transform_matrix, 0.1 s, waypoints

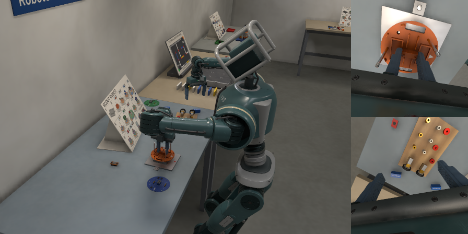R 360 -383 1020, 0 0 -100, 65 76 0, 110. L 389 78 907, 0 0 -100, -100 1 0, 31. Base. Camera -77 1322 1819, 27 -84 -48, -94 -33 4
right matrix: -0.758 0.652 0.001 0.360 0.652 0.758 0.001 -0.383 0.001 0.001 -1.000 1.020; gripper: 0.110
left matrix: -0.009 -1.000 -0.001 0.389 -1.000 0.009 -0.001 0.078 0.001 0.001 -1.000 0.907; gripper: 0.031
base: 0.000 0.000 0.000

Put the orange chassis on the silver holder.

right matrix: -0.764 0.645 -0.001 0.360 0.645 0.764 -0.003 -0.383 -0.001 -0.003 -1.000 1.020
left matrix: -0.013 -1.000 -0.008 0.389 -1.000 0.013 -0.003 0.078 0.003 0.008 -1.000 0.901; gripper: 0.000
